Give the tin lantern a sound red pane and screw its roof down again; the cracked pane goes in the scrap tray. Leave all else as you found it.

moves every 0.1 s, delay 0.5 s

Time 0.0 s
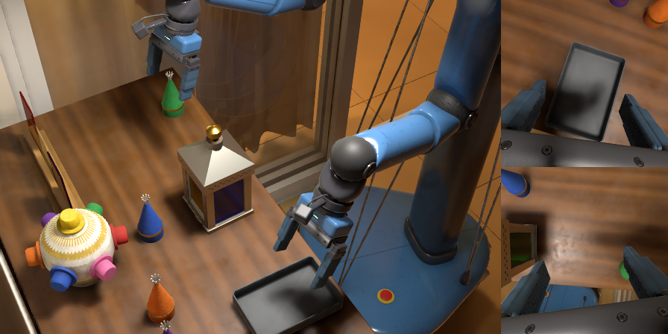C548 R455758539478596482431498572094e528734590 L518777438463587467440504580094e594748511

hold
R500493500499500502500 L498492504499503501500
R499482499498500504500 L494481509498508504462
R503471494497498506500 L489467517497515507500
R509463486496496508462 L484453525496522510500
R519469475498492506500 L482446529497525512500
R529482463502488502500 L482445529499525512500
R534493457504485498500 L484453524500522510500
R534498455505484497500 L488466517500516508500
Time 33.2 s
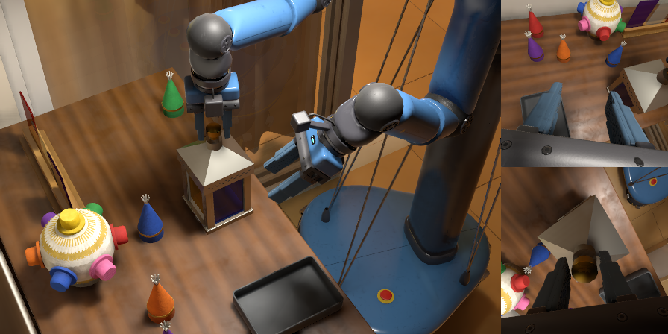C548 R479753498499600500599501512038e526714560 L506741457430571494491500600056e591747507

hold
R500499500500497500500
R500499500500480500500
R500499500500462500500
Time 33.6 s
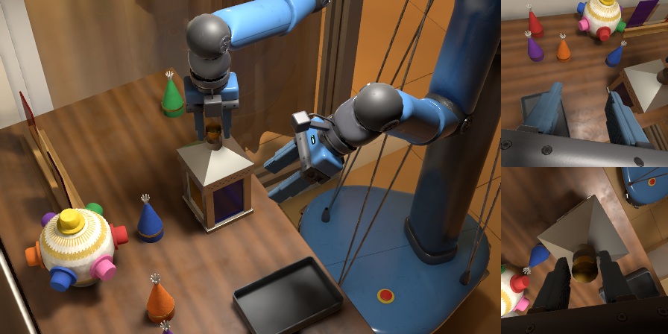C548 R479753498500600500599500512029e526714560 L506741457430571494491500600056e591747507

R500499500500454500500
R500499500500453500500
R500499500500453500500
R500499500500453500500
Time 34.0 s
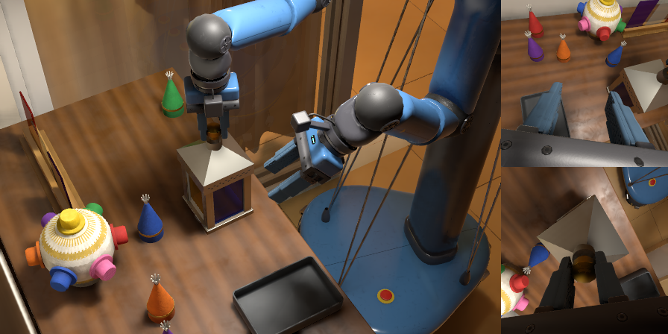C548 R479753498500600500598500518028e526714560 L506741457430571494491500600056e591747507

R500499500500453500500
R500499500500453500500
R500499500500452500500
R500499500500452500500
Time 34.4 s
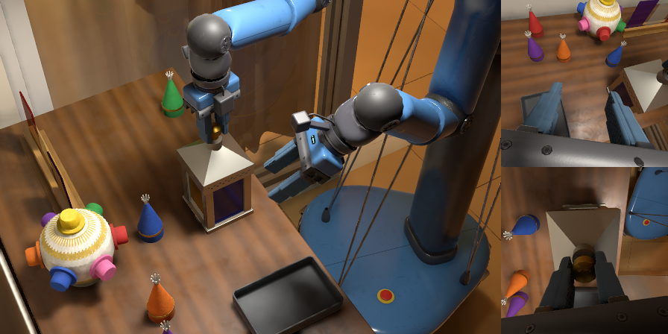C548 R479753498500600500558500582028e526714560 L506741457430571494491500600056e591747507

R500499500500453500500
R500499500500456500500
R501498500500473500500
R501497500500491500500
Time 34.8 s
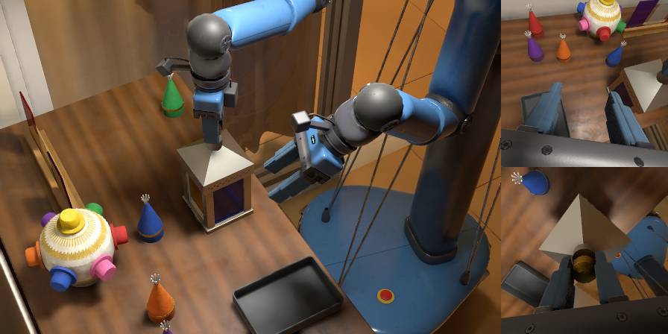C548 R479753498500600500489500599028e525714560 L506741457430571494491500600056e591747507

R500497501
hold
R500499500
hold
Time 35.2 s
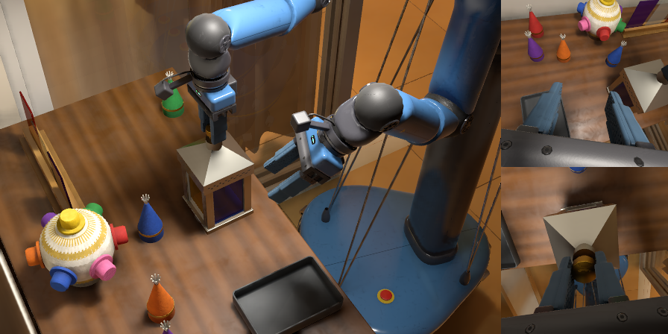C548 R479753498500600500437500578028e525714560 L506741457430571494491500600056e591747507

L499500502500501500503
R501497500 L494501512500504500500
R500494500 L488502524500507500500
R500493500 L484502533500511500500
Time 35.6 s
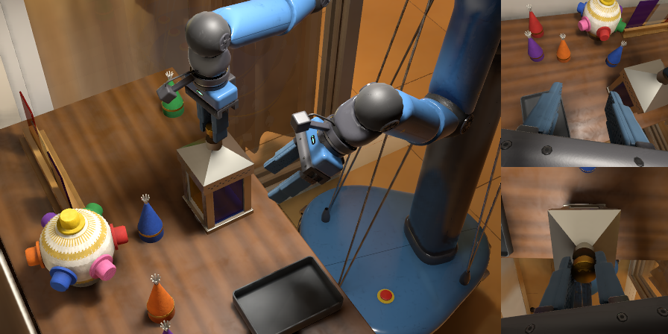C548 R479752498500600500434500576028e525714560 L506741457430571494491500600056e591747507

R499495502499501500500 L481503539500513500503
R497498507499507501500 L480503541500514501500
R493500513498515502500 L480503541500514501500
R486501523495527503500 L480503541500514500500
R480502533494537504500 L481503541500513500500
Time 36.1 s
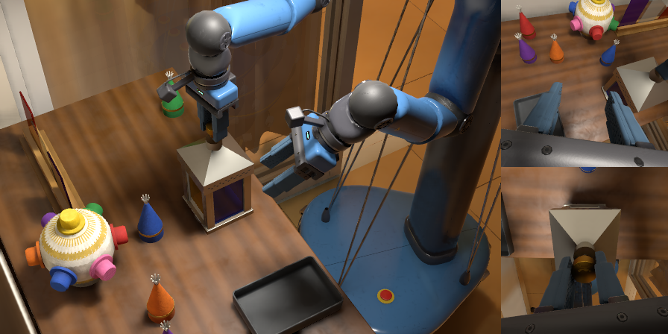C548 R479750498500600500435500576028e525713560 L501742466430571501502500600059e591747508

R478503539494543502500 L484503535500511500500
R478504540494547500500 L488501526500509500500
R481508535494548499500 L494500514
R484513530495548498500
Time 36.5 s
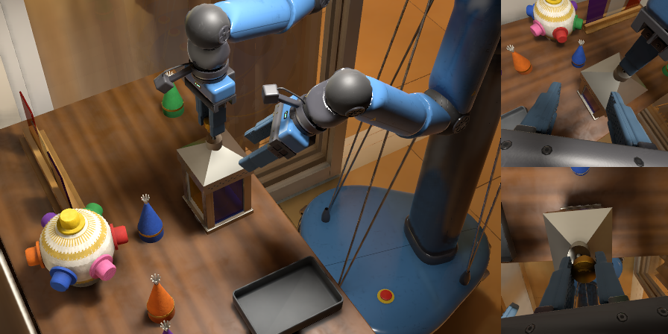C548 R477750502497600497448501585028e525718565 L493743482431571514520500598059e589747509

R487517524496548497500
R489520520496549496500
R492524517496549496500 L500500500
R494527514496549495500
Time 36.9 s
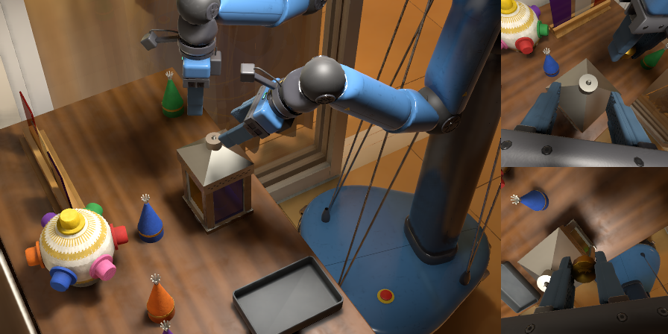C548 R467752519491599491513510599028e525726576 L486745495434571524534501594059e586747509

R495529510497549495500
R497531508498548494500
R498532507499548494500
R498531506499549495500
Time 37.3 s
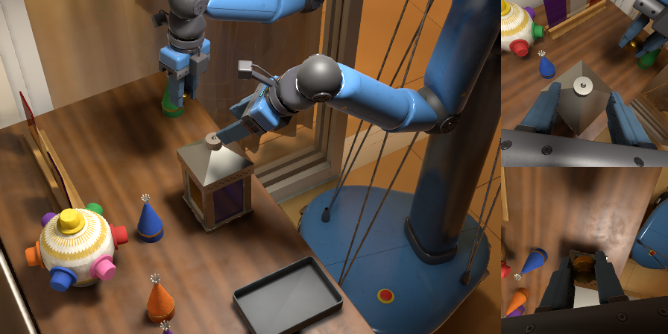C548 R462760529490599492577513563028e526730583 L487745495434571524534500594059e586747509

R498531506499549496500
R498532506500549496500
R498531506501548496500
R498528506501545497500
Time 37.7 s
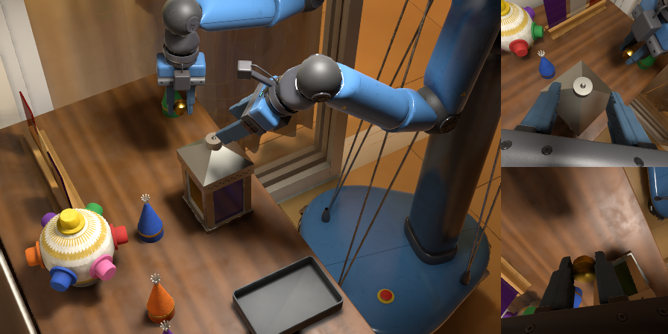C548 R460774533493600495600507494028e526731585 L486745496434571524534500594059e586747509

R499522505501535498500
R499514503501523499500
R500506501500512500500
hold
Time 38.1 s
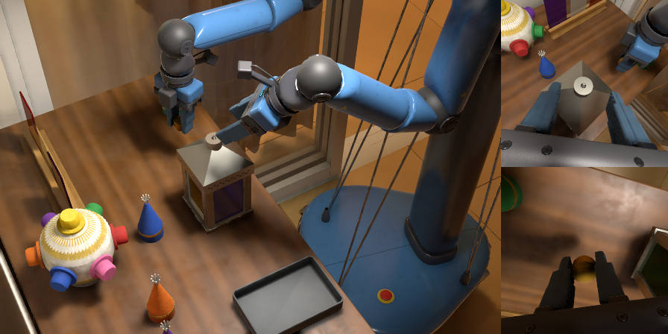C548 R459788536498600499569501427028e524730585 L486745496434571524534500594059e586747509

hold
hold
R500507500 L493509502500501500500
R500515500 L487518504
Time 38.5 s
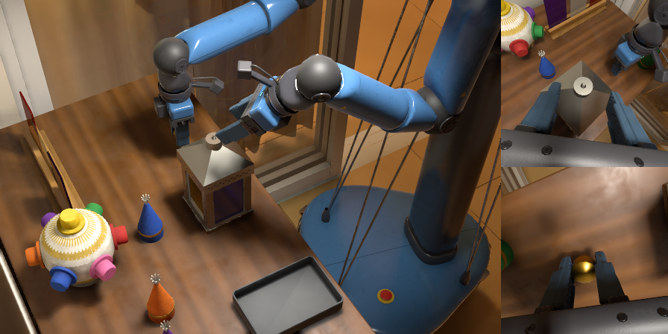C548 R458797538500600501529501404028e522729584 L486745496434571524534500594059e586747509

R500517500 L485520505
R500516500 L486519505501500501500
R501512501 L488516505
R501506500 L492512504500500500500
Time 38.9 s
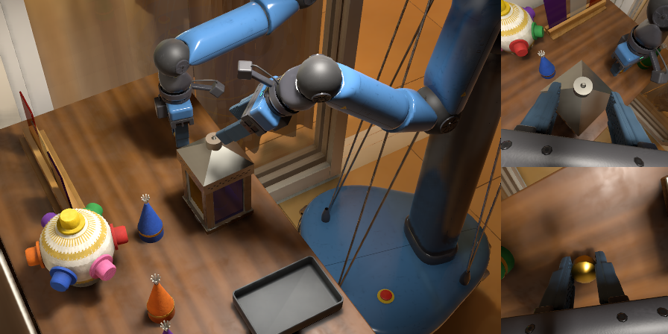C548 R458798538500600500528500404028e522729584 L485746496434571524535501594059e586747509

R500502500 L496506502
R500501500
hold
R500501500500500500521 L500500500500500500460
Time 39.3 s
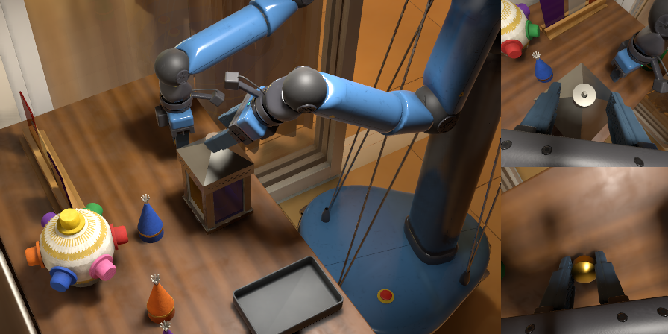C548 R458805538500600500528500404028e521727583 L479754498434570525535500594059e586747509

L500500500500500500460
L500500500500500500460
hold
L500500500500500500460
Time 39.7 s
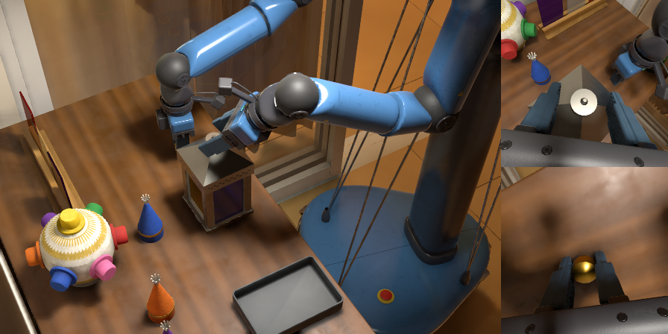C548 R458806538500600500528500404028e521727583 L478756499434571525535500594059e585747509

L500499500500500500460
L500499500500500500469
hold
hold
hold
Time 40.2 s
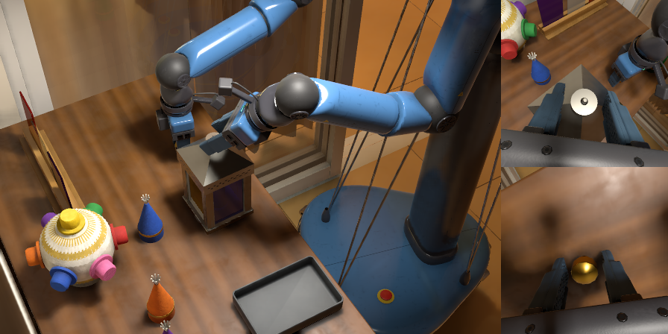C548 R458806538500600500528500404049e521727583 L478756499434571525535500594035e585747509

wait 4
L501492500
R501498500 L501484500
R501490500 L500475500
R500481500 L500468501
R500473500 L500464501
R501469500500502500472 L500462500
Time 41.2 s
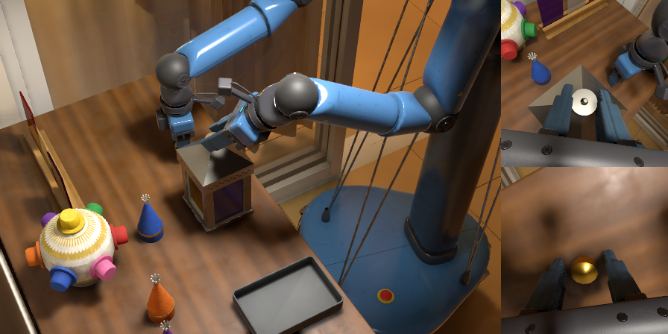C548 R458806538500600500528500404049e521727583 L478756499434571525535500594031e585747509

R504469496497513503500 L500464500
R508471491493524507500 L501469497
R512469488489533508500 L505481484
R514465485486539508500 L509493469
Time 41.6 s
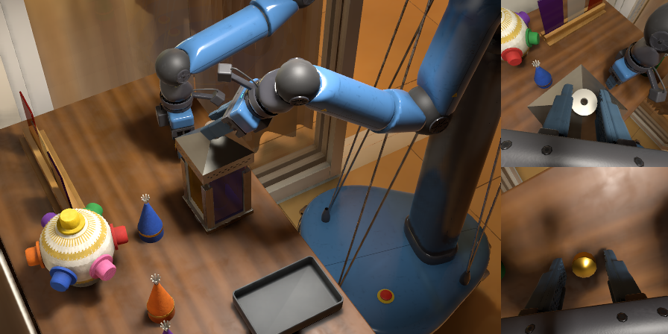C548 R458799538500600500528500404049e522729584 L478742499434571525535500594031e579746507

R518464480481539505500 L511497457
R520466475476537501500 L513498450
R524472469472532493500 L513498448
R528477464469526484500 L513499449
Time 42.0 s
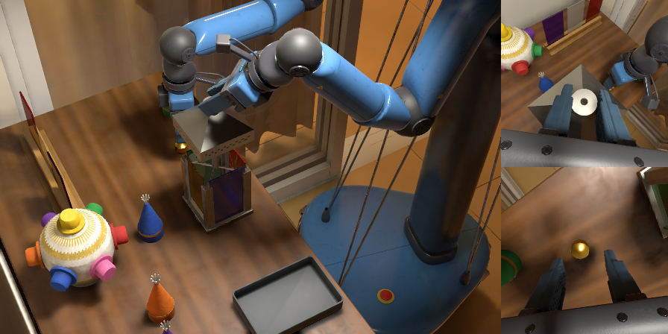C548 R461785534490599492496491400036e530734588 L478730496434571525535500594031e571743503

R531483462471517475500 L512498450
R532489463475509467500 L512498453
R531492467483504463500 L509498462
R527493473492501463500 L507499473
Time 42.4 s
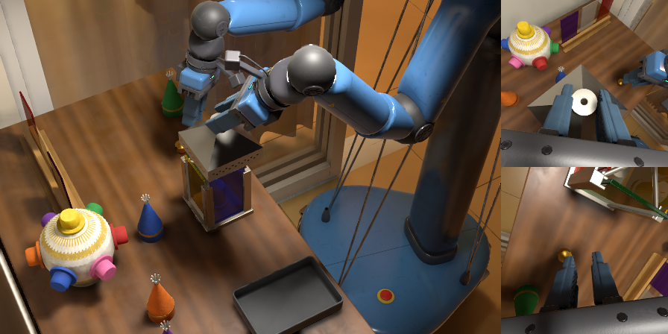C548 R469771526478594472451465420021e540740593 L483729478434570526536500593031e570742494

R520495481498499470500 L504500485
R513496489500498479500
R507497496500498489500 L500499501
hold
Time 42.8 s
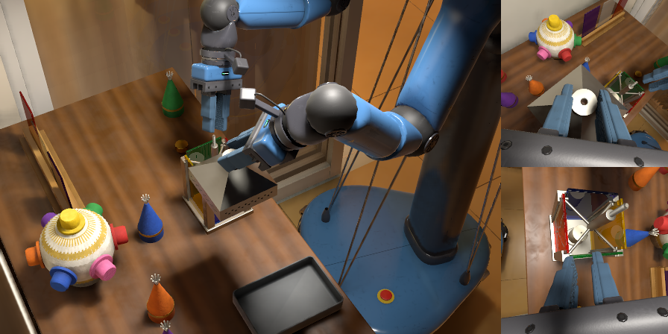C548 R484765508510579439418472450021e538739593 L489728455434570526536500593031e570738484

R501500500
hold
R501501499500500500497
R501509498501501500500
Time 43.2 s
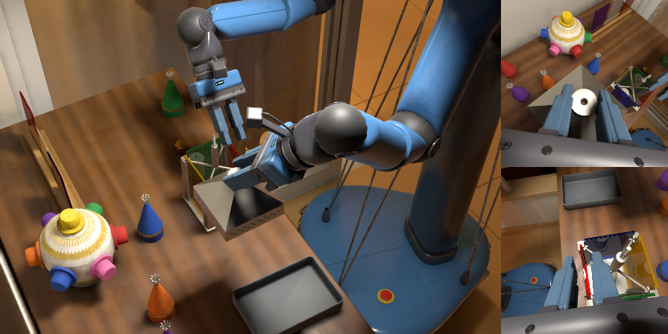C548 R490763503536571439414499449021e531735588 L490728451434571525535500594031e570738482

R502518496
R503523497
R502523499
R500520501
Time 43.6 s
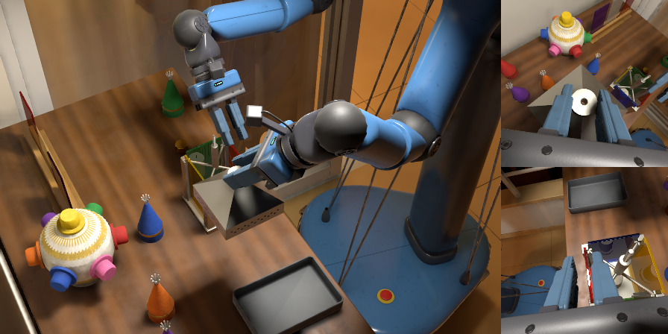C548 R490763503536570439414499449021e531735588 L490728451434571525535500594031e570738482

R500515501
R500507500
R500502500
hold
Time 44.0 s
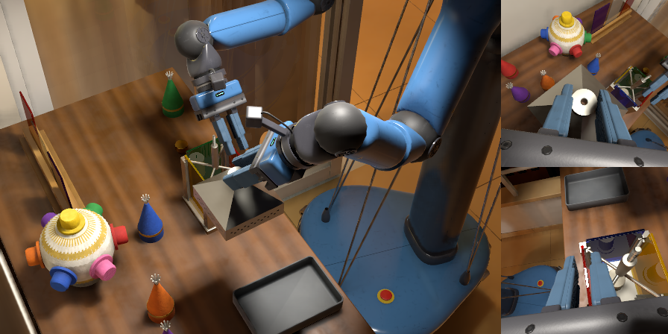C548 R491771501536571439414500449018e532735588 L490728451434571525535500594031e570738482

R500499500500500500481
hold
hold
hold
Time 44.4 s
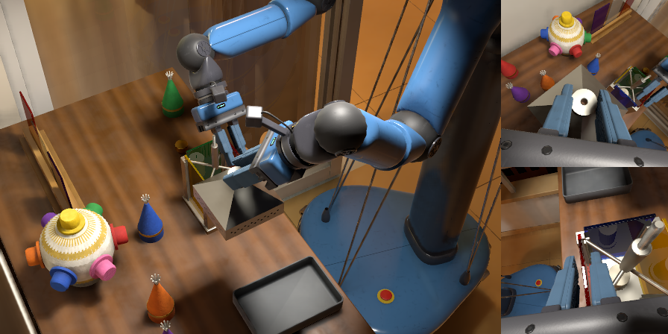C548 R491777501536571439414500449018e532735588 L490728451434571525535500594031e570738482

hold
hold
hold
hold
R500493500
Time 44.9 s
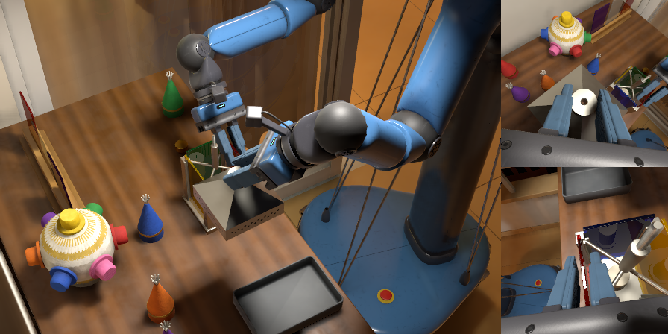C548 R491776501536571439414500449008e532735588 L490728451434571525535500594031e570738482

R500485500
R501474501
R501466501
R500462500
R500460500
R501459500
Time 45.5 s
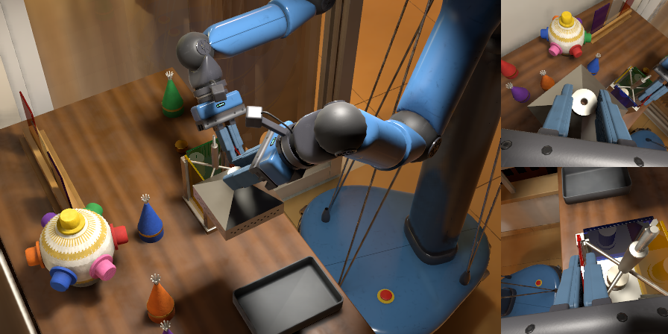C548 R491772501536571439414500449007e532735588 L490728451434571525535500594031e570738482

R500460500
R500463500
R501466501
R507472504
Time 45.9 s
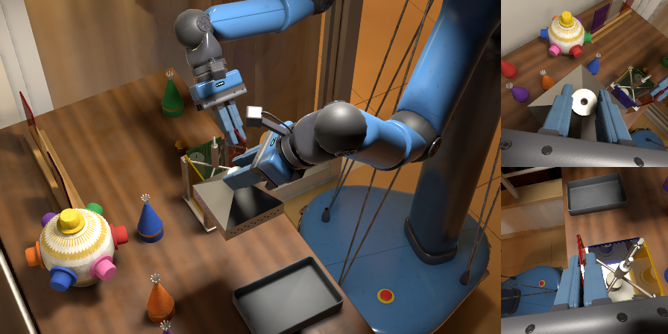C548 R491758501536571439414500450007e530734587 L490728451434570525535500594031e570738482

R511478506
R509487505
hold
hold
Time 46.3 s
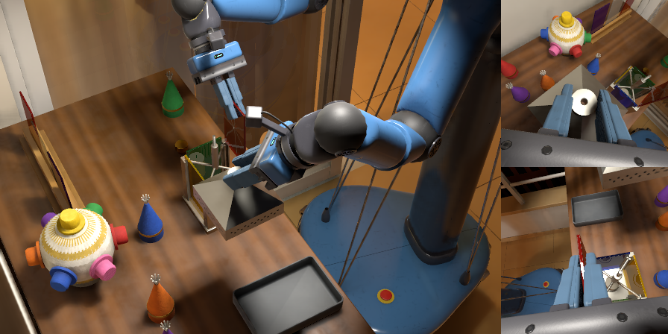C548 R491740502536571439414500450007e527731584 L490728451434571525535500594031e570738482

hold
hold
hold
B501500503
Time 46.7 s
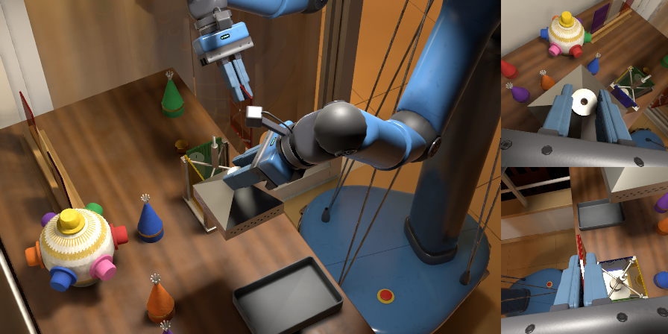C548 R494735503536571439414500449007e527731584 L490728451434570525535500594031e570738482

B506502512
B512504525
B517506537
B522507548
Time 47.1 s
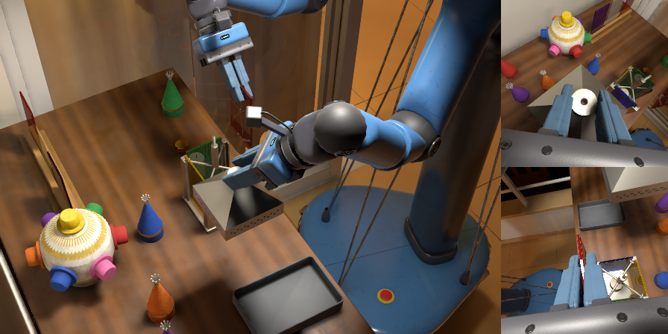C548 R494735503536571439414500449007e527731584 L490728451434571525535500594031e570738482

B527509557
B529510564
B530511567
B531511568
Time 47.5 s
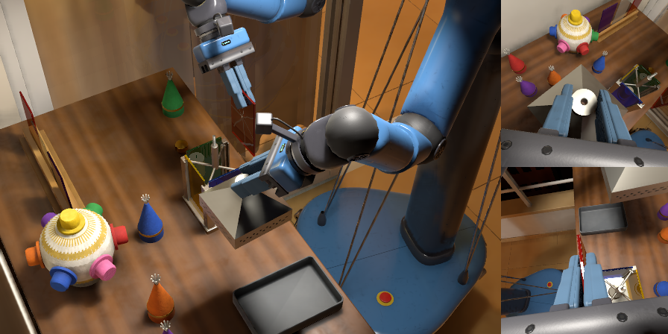C548 R496735491541571442419500442007e523731576 L496728439432571519527500596031e572738478

B530511567
B528510562
B525509555
B521507545
